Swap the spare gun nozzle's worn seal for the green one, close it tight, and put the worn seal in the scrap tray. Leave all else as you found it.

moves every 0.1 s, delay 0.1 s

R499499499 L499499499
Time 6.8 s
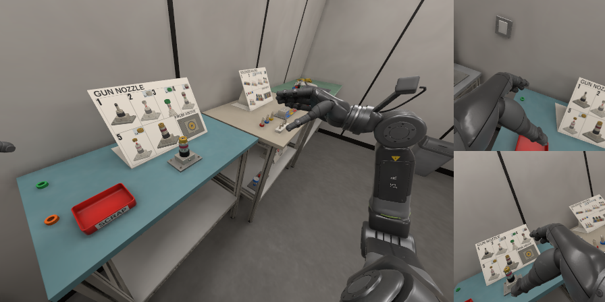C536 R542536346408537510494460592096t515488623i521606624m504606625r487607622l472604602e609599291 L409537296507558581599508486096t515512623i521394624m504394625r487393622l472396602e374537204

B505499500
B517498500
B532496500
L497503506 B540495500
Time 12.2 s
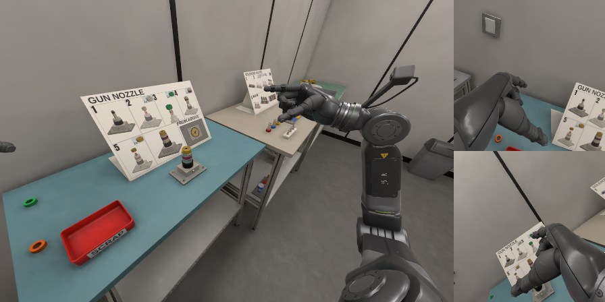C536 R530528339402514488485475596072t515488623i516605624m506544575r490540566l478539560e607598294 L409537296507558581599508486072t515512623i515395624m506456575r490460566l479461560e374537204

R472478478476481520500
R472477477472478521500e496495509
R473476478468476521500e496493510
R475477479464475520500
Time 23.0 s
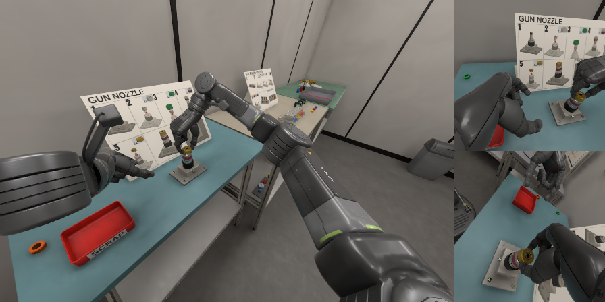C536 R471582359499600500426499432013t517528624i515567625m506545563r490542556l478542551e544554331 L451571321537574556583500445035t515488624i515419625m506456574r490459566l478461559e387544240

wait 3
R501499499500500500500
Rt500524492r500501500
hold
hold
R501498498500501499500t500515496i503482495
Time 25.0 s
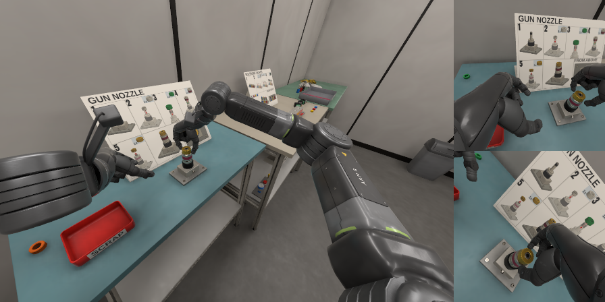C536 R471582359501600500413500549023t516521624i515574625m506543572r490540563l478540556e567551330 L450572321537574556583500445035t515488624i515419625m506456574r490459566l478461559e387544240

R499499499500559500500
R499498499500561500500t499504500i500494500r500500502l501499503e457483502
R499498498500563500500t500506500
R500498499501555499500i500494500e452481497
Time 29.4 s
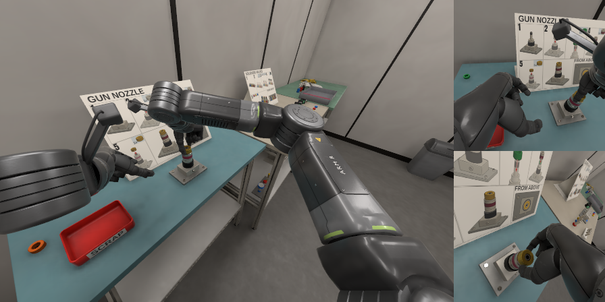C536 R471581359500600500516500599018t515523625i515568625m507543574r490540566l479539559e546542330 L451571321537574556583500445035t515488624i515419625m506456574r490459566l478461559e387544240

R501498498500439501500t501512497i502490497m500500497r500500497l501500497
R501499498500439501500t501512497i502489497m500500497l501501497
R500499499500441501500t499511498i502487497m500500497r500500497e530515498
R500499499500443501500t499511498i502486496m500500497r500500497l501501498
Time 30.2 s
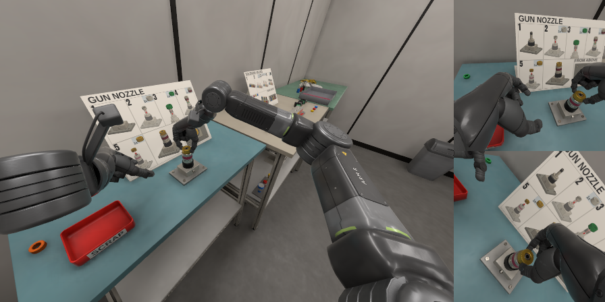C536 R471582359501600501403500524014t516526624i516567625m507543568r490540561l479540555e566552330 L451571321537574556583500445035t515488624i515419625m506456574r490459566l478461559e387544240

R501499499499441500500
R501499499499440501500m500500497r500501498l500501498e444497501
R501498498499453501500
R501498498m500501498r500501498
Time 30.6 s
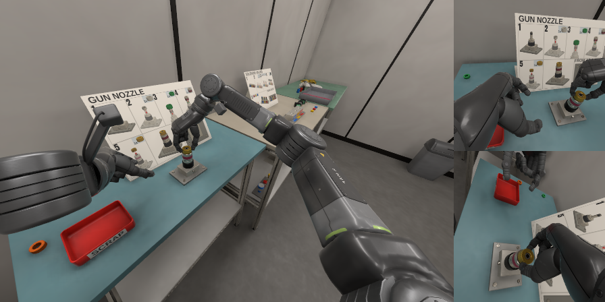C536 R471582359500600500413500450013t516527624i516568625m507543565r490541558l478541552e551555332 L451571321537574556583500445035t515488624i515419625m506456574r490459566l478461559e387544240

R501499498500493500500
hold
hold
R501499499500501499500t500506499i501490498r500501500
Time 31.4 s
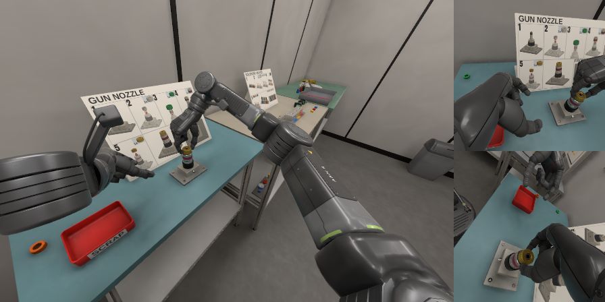C536 R471582359500600500425500434016t515526624i515569626m507544563r490542556l478541552e545554332 L451572321537574556583500445035t515488624i515419625m506456574r490459566l478461559e387544240

R501499499500546500500t500497500i500502500
R501498499500557501500t501496500i501503500e553499498
R501498498501558501500i501503500
R500498498501557501500i500501500
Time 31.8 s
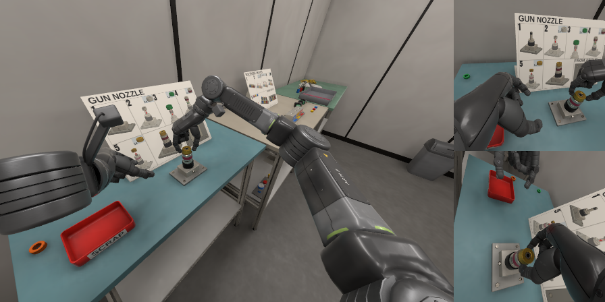C536 R471582359501600500403501477020t515523624i515572626m507544563r490541557l478541552e558555331 L451572321537574556583500445035t515488624i515419625m506456574r490459566l478461559e387544240

R499498498500555501500t500499500m500499505r500499504l500499502
R498498498500555501500m500500506l501498505
R499499498500555501500m500500506r499501505l500499504e491491501
R499499499500556500500m500500506r500500505
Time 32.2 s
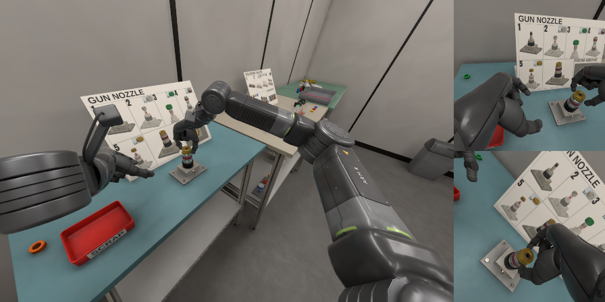C536 R471582359501600500413501549022t516521624i515573626m507544567r490540559l478540554e567550330 L450571321537574556583500445035t515488624i515419625m506456574r490459566l478461559e387544240

R499499499500558500500m499499505r500500504l500500502
R499498499500561500500t500504500i500496500r500499504l501499504
R499498498501563499500t500505500i500495500m500500502
R500498498500556499500i499494500e450484497
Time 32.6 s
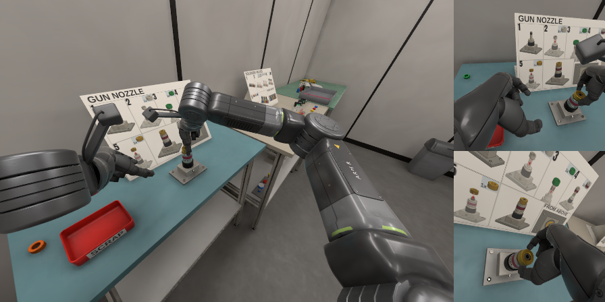C536 R471581359499600499471500596021t516522624i515572626m506543573r490540565l478539557e557546331 L451571321537574556583500445035t515488624i515419625m506456574r490459566l478461559e387544240

R500498498500534499500t500499500i500494500
R501498499i500494500e488488497
R501500499500501499500t500502499i500497499e498495499
R501499499500491499500t501509499i501492498m500500499r500500499l500501499e507498500
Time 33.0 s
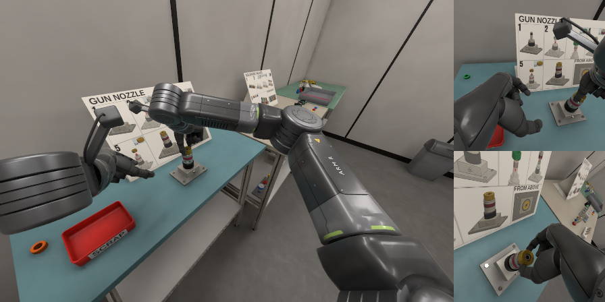C536 R471582359500600500521500598017t515523624i515567626m507543574r490540566l479539560e545542330 L451572321537574556583500445035t515488624i515419625m506456574r490459566l478461559e387544241

R500499498500470500500t501514497i502488496m500500497r500500497l501500497
R501499498500451500500t501515497i502485496
R501499499500440500500i502484495m500500497r500500497l501500497
R501499499500438500500m500500497r500500497l501500497
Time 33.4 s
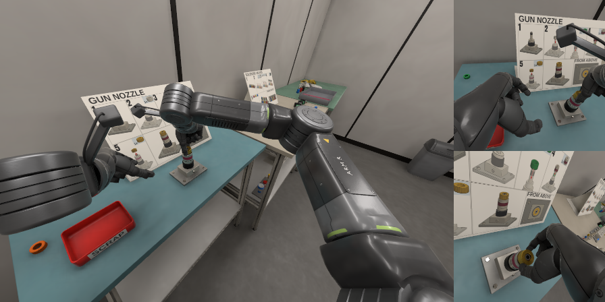C536 R471582359500600500488500599014t516526624i515566626m507543572r490540564l479539557e553543331 L451572321537574556583500445035t515488624i515419625m506456574r490459566l478461559e387544241

R501499499500441501500t499513497m500500497
R501499499500443501500i503485496m500500497r500500497l500500498
R501499499500445500500m500500497r500501497l500500498
R501499499499445500500
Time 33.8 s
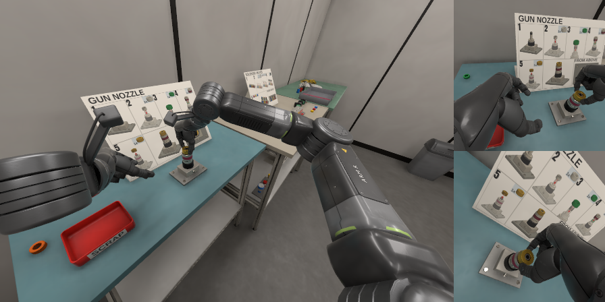C536 R471582359501600500421500561014t516526624i515566625m507544568r490540561l479539554e566550330 L451572321537574556583500445035t515488624i515419625m506456574r490459566l478461559e387544240

R501499499499444500500m500500497r500501497l500501498
R501499499499444501500e472509505
R501499499499442501500
R501499499499439500500m500501498r500501499l500501499
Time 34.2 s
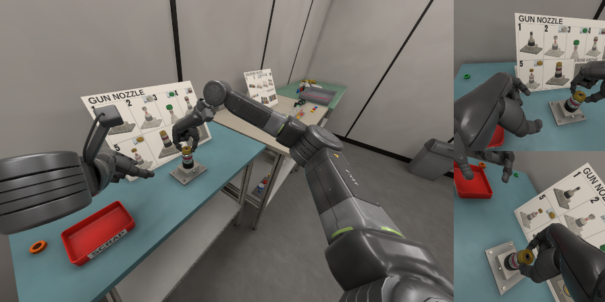C536 R471582359501600501400501493014t516527624i516567626m507544565r490541557l479540552e562554331 L450572321537574556583500445035t515488624i515419625m506456574r490459566l478461559e387544240

R501499499499449500500t499507499i501491498m500501499e447492500
R501499499500471500500t500501500i500499500m500500501r500500501l500500501
Rt500499500i500501500r500499501l500499501
R502499499500500500500t500498500i500501500
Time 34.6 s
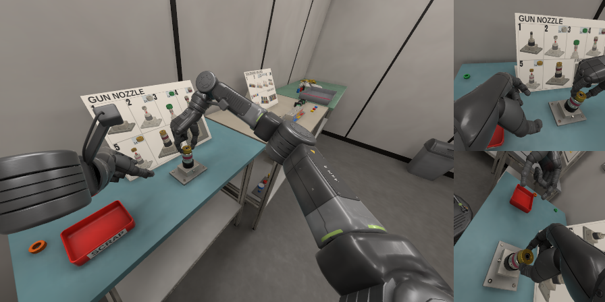C536 R471581359499600500424500435015t516526625i516568626m507544564r490541557l478541551e546553331 L451571321537574556583500445035t515488624i515419625m506456574r490459566l478461559e387544240

R501499499500512499500t499497500i500501500
R501499499500534499500t500497500i501501500
R501499499500551500500t499496500i500505499m500499503r500500502l501500502
R501498498500558501500m500500506l501498503e550496496
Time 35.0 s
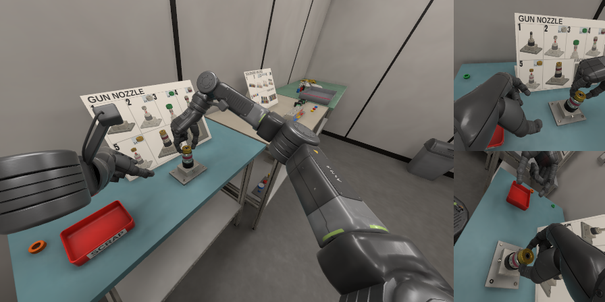C536 R471581359501600501414501449018t516524625i516570626m507544565r490540558l478540552e551553332 L451571321537574556583500445035t515488624i515419625m506456574r490459566l478461559e387544240

R500498498500558501500m500500506r500501505l501499505
R499498498500556501500i499500500m499500505r500500504
R499499498500553501500m499500503
R499499498500553501500m500500502r500500502l500500502
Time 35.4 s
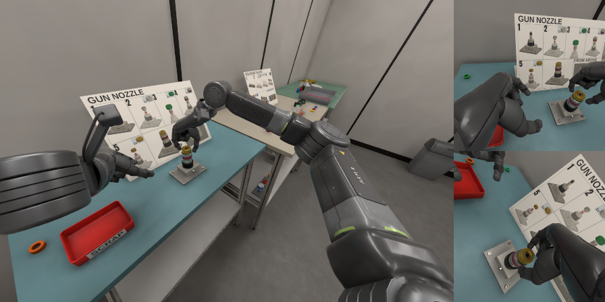C536 R471582359501600500402501522023t515521625i515575625m507543572r490541562l479538557e566550330 L451571321537574556583500445035t515488624i515419625m506456574r490459566l478461559e386544240

R499498498500553500500m500500502r500500502e488491501
R499498499500555500500
R499499499500559500500r500500502l500501501
R500499499501562500500t500505500i500495500
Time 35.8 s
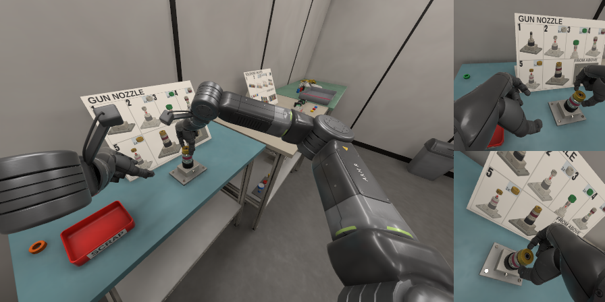C536 R471582359500600499440501580023t515521625i515574625m506543574r491540565l479538559e564547330 L450571321537574556583500445035t515488624i515419625m506456574r490459566l478461559e387544240

R499498499501563499500e448485499
R500498498500551499500t500505500i500495500
R500498498500528499500t500500499i500494500
R501499499500508499500t501500500i500494500
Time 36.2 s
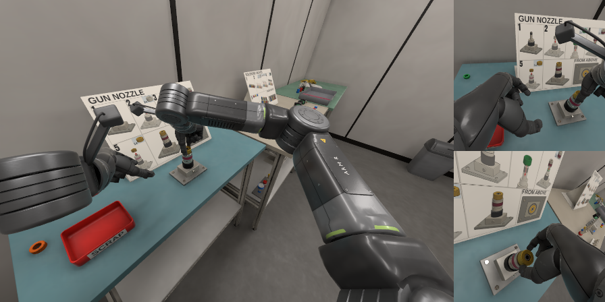C536 R471582359499600500514500599018t515524625i515570626m506543574r491541566l479539559e547542330 L450572321537574556583500445035t515488624i515419625m506456574r490459566l478461559e387544241

R501499499500499499500t500499500i500494500
R501499499500486500500t500505499i500497499
R500499498499464500500t501512498i501493498m500500498r500500498l500500498
R501500498499446500500t501515496i502486495m500500497r500500497
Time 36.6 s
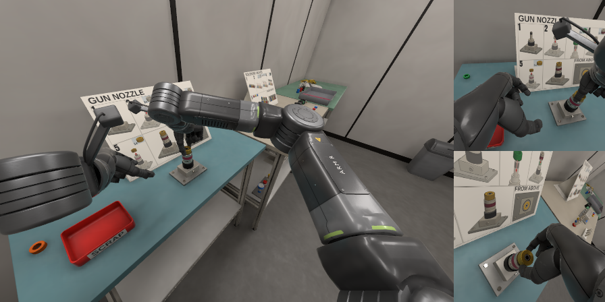C536 R471582359500600500516500599016t515523624i515567626m506543574r491541566l479539559e546542330 L451572321537574556583500445035t515488624i515419625m506456574r490459566l478461559e387544240

R501499499500439500500t501514497l501500497e548512499
R501499499500439501500t500514497i502484495m500500497r499500497
R500499499500442501500m500500497r499500497l501501498
R500499499500444501500t499513497m500500497l500500498
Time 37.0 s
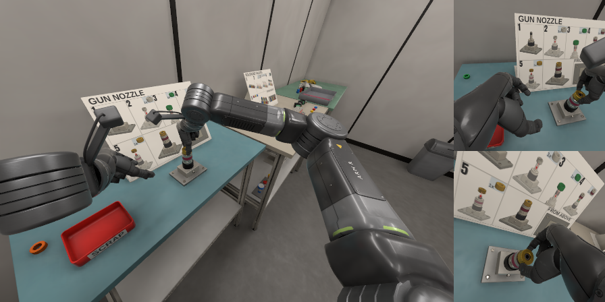C536 R471582359501600500444501583014t516526624i515567625m506543571r490541563l479539557e562547330 L450572321537574556583500445035t515488624i515419625m506456574r490459566l478461559e387545240

R501499499500445501500m500500497r500500497l500500498
R501499499500445501500
R501499499500445500500i503485496m500500497r500501497l500501498
R501499499499444500500
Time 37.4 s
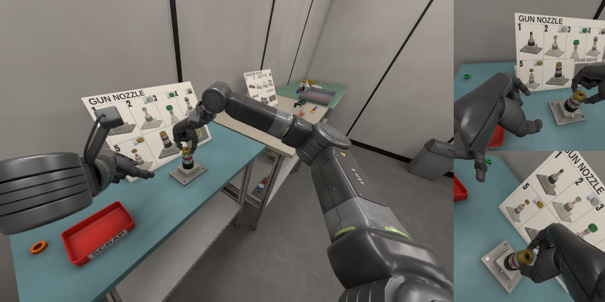C536 R471582359500600500403500524014t516526624i515567625m506543568r490540560l479540554e566553330 L450572321537574556583500445035t515488624i515419625m506456574r490459566l478461559e387545240

R501499499499442500500m500500497r500501498l500501498e456504504
R501499499499440500500
R501499498499453500500m500501498r500501498l500501498
R501498498499475500500
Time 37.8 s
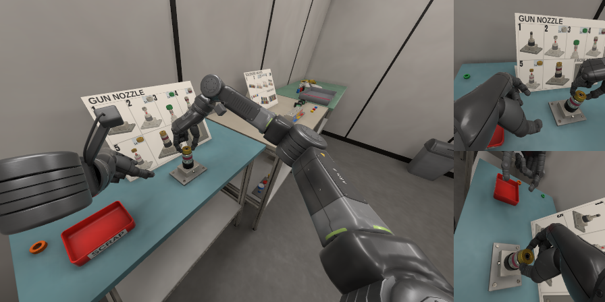C536 R471582359500600501413500451013t515527624i516568626m506543564r490541557l478541552e551555332 L451572321537574556583500445035t515488624i515419625m506456574r490459566l478461559e387544240

hold
hold
hold
R501499499500501500500t501508498i501489497r500501500
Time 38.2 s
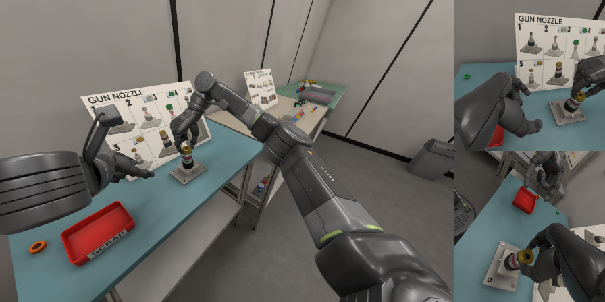C536 R471581359499600500426500433014t515527624i516567626m506544563r490542556l478542551e544554331 L451572321537574556583500445035t515488624i515419625m506456574r490459566l478461559e387544240

R501499499500502500500t500502500i500497500r500501500
R501499499500503500500t500499500i500501500r500499500
R501499499500506499500t500499500i500502500r500499500
R501499499500525499500t501498500e526501501
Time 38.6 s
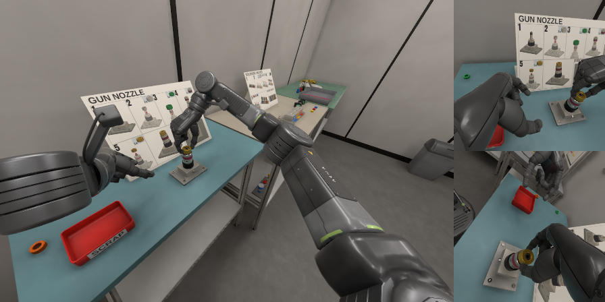C536 R471581359499600500424500434015t514526624i515569626m506544563r490543556l478542551e545554332 L451571321537574556583500445035t515488624i515419625m506456574r490459566l478461559e387544240

R500499499500545500500t501497500i501502500
R501499499500557501500t500495500i500504500m500499503r500499502l500499501
R501498498500559501500t500496500m500500506r500499506l501498505e544493496
R500498498500557501500m500500506l500499504
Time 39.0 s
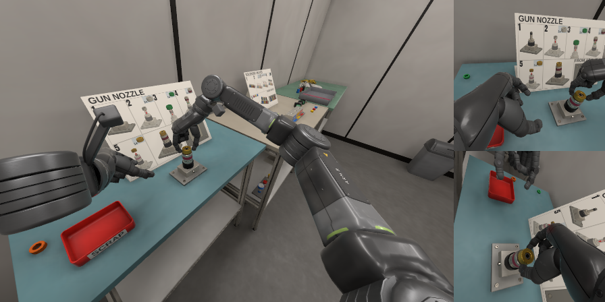C536 R471582359501600500403501477020t515523624i516572626m506544564r490541556l478541551e558555331 L451572321537574556583500445035t515488624i515419625m506456574r490459566l478461559e387544240

R499498498501555501500m500500506l501498504
R499499498500555500500m500500505r500500502l501499504
R499498498500555500500m500500504r500500502l501499504e493490500
R499498499500556500500r500500502
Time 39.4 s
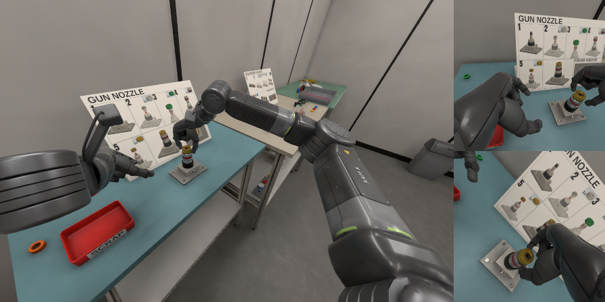C536 R471581359501600500413501549023t515521624i515574626m506543572r490541562l479539556e567549330 L451571321537574556583500445035t515488624i515419625m506456574r490459566l478461559e387544240

R499499499501559500500r500500502
R499499499501561500500t500504500i499495500m500500501r500500502l500500501
R499499498500563500500t500505500i499494500
R499498498500556499500i500494500e450487498
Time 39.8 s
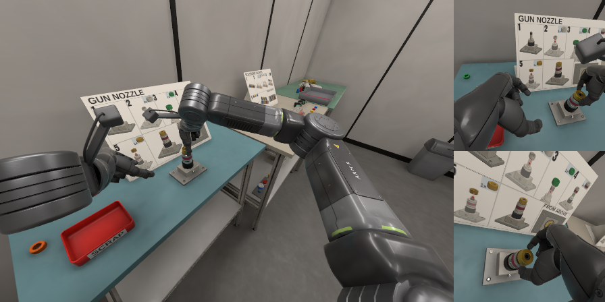C536 R471582359500600500471500596022t515521624i515573626m506544574r490541565l479539559e557546331 L450572321537574556583500445035t515488624i515419625m506456574r490459566l478461559e387544241

R500498498500534499500t500501500i500493499r500500501e468484496
Rt501499500i501493500
R502498499500501500500t501501500i500497499
R501500499500491499500t501508498i501493498m500500499r500500499l500501499
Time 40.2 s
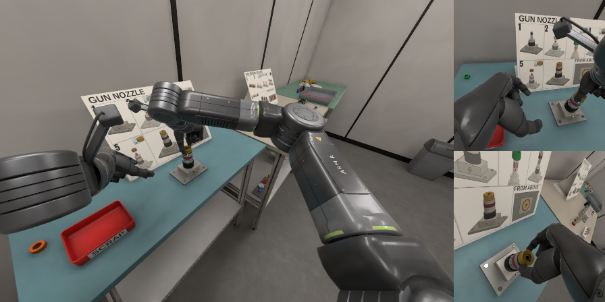C536 R471581359500600500522500598017t515523624i515567626m506544574r490540566l479539560e545541330 L451571321537574556583500445035t515488624i515419625m506456574r490459566l478461559e387544240

R500500499500470499500t501513497i502487496m500500497r500500497l501500497
R500499498499451500500t501515497i502485496
R501499498499440500500m500500497r500500497l501500497
R501499499500439501500m500500497r500500497l501500497 L501499499
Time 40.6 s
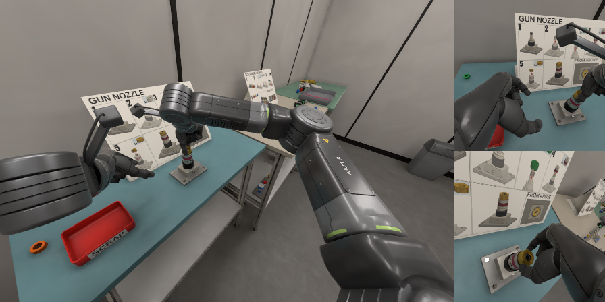C536 R471582359501600500488500599015t515525624i515566625m507544572r490540564l479539557e553543331 L451572321537574556583500445035t515488624i515419625m506456574r490459566l478461559e387544241

R501499499500440501500m500500497
R501499499500443501500t499512497m500500497r500500497l500500498
R501499499500445500500m500500497r500500497l500500498
R501499499500446500500e497512502
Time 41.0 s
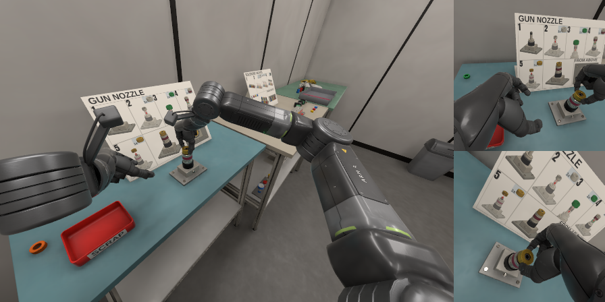C536 R471582359501600500421501561014t516526624i515567626m507544569r491540561l480539554e566550330 L450572321537574556583500445035t515488624i515419625m506456574r490459566l478461559e387544240

R501499499499445501500m500500497r499501497l500501498
R501499499499444501500
R501499499499442500500m500500497
R501499499500439500500e446498502
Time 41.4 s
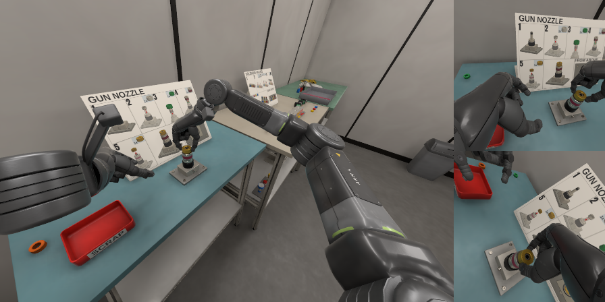C536 R471581359500600500400500493014t516526624i515567626m507544565r490541557l479540552e562554331 L451571321537574556583500445035t515488624i515419625m506456574r490459566l478461559e387544240

R501499499499449500500t499506499i501491498m500500499
R501499499499470500500t500501500i500499500m500500501
R501499499499491500500t500499500i500501500
R502499499500501499500t500499500i500502500
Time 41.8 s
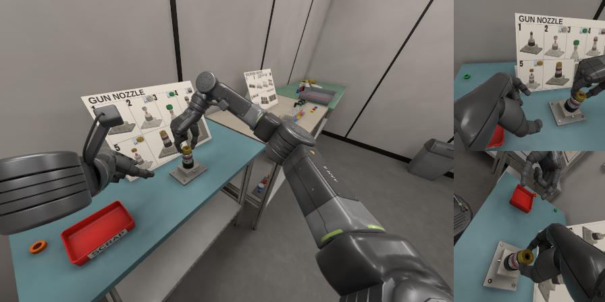C536 R471581359499600500424500435015t516526624i515567626m507544564r490541557l479540552e545553332 L451572321537574556583500445035t515488624i515419625m506456574r490459566l478461559e387544241

R501499499500513499500t500498500i501501500m500500501e513499501
R501499499500533499500t500497500i501502500
R501499499500551500500t499495500i500505500m500500503r500500502l500500502
R501498498500558501500i500504499m500500506r500499506l500499505e551495496
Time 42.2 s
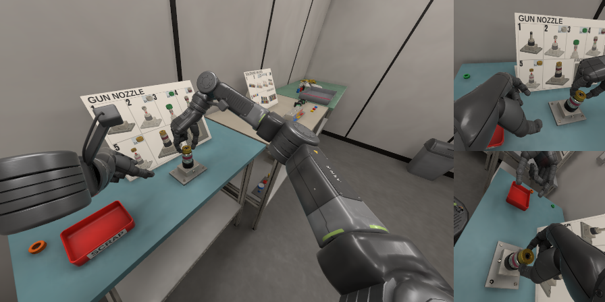C536 R471581359501600500414501449018t516524624i515570626m507544565r490541557l479540552e551553332 L451571321537574556583500445035t515488624i515419625m506456574r490459566l478461559e387544240

R500498498500558501500i500502499m500500506
R499498498500555501500m499500506r500500503
R499499498500553501500i500499500r500500502l500500502
R499499498500552500500r500500502
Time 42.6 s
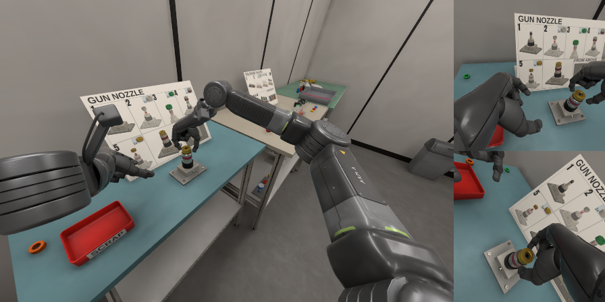C536 R471581359501600500403501522024t516520624i515574625m507544572r490540562l478539557e566550330 L451571321537574556583500445035t515488624i515419625m506456574r490459566l478461559e386544240

R500498499500554500500m500500501l501500502e489492501
R499498498501557500500r500500502l501500502
R499498499501560500500r500500502
R499498499501562500500t500505500i500496500m500500501
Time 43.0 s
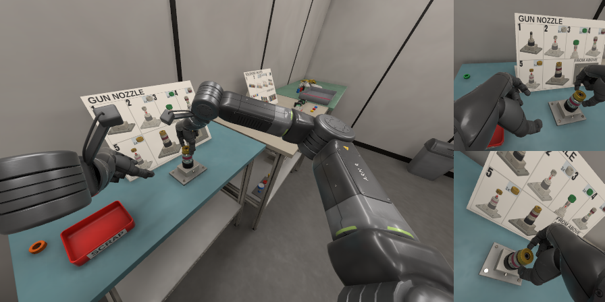C536 R471581359500600499440501580023t516520624i515574625m506543574r490540565l479539559e564546330 L450571321537574556583500445035t515488624i515419625m506456574r490459566l478461559e387544240

R499498499500563500500e448486499
R500499498500551499500i500495500
R500498498t499500500i500495500
Ri500495500
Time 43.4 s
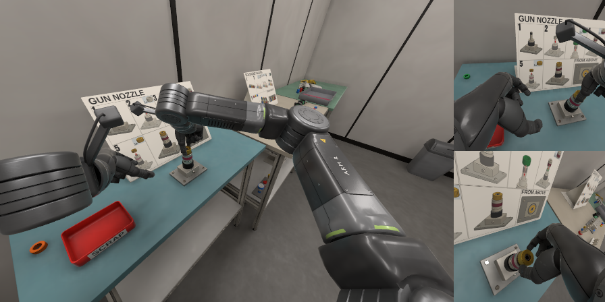C536 R471582359499600500514500599019t515523625i515570625m506543574r490540566l479539559e547542330 L450572321537574556583500445035t515488624i515419625m506456574r490459566l478461559e387544241

R501499499500499499500t500499500i500495500
R501499499500485500500t500504499i500497499
R500499499499464500500t501511498i501492498m500500497r500500498l500500498
R501499499499446500500t501515497i502487496r500500497
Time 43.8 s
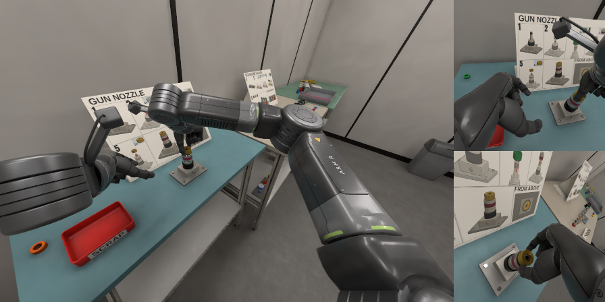C536 R471582359500600500516500599017t515523624i515567626m506543574r490540566l479539559e546542330 L450572321537574556583500445035t515488624i515419625m506456574r490459566l478461559e387545240

R501499498500438500500i502486496m500500497l501500497e547514500
R501499499500438501500t501514497i502485496m500500497r500500497l501501497
R501499499500441501500t500514497m500500497r500500497
R501499499500444501500i502486496m500500497l500500498e518514499
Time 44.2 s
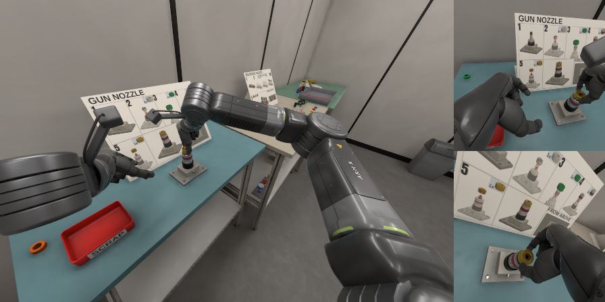C536 R471581359501600500444501583015t516526624i515567625m506543571r490540563l479539556e562546330 L450572321537574556583500445035t515488624i515419625m506456574r490459566l478461559e386544240

R501499499500446501500m500500497r500500497l500500498
R500499499499446501500
R501499499499445500500t499512497m500500497r500501497l500501498
R500499499499443500500
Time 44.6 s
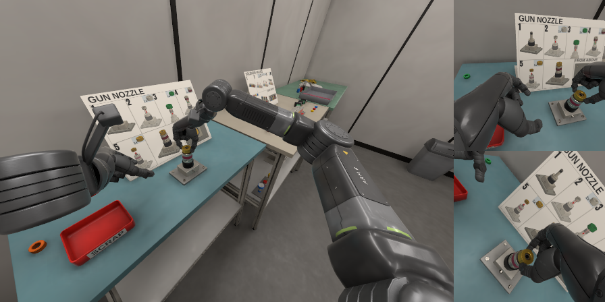C536 R471581359501600500403500525014t516526624i515568625m506543567r490540559l479540554e566551330 L451571321537574556583500445035t515488624i515419625m506456574r490459566l478461559e387544240

R501499499500441500500m500500497r500501498l500501498
R501499499499440500500e443497501
R501499498499454500500
R501498498499476500500m500501499r500501499l500501499
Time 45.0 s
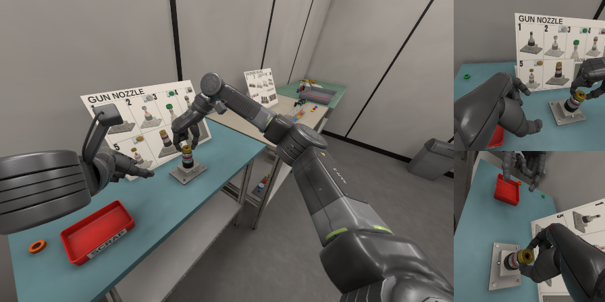C536 R471581359500600501413500450014t516527624i515568625m506544564r490541557l478541552e551554332 L451571321537574556583500445035t515488624i515419625m506456574r490459566l478461559e387544240

Ri502483496
Ri502484496
Rr499502499
R501499499t500508498i502490497r500501500
